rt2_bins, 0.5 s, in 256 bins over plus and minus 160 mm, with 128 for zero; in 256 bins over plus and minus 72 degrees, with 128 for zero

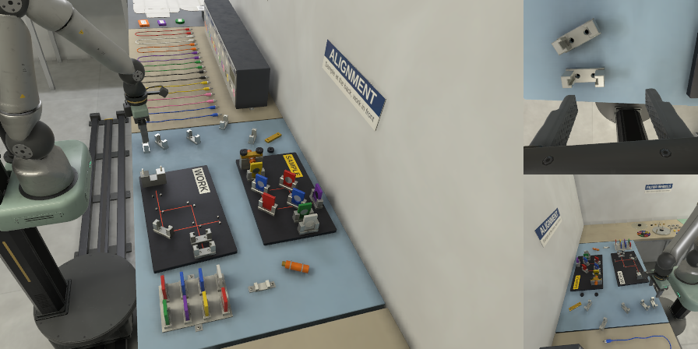R 333 128 102, 1 0 -100, 13 -99 1, 70. Base. Camera 400 -961 869, 24 70 -67, 96 -27 7

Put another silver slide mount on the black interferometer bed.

0 126 154 105 128 128 123 93 128 128 128
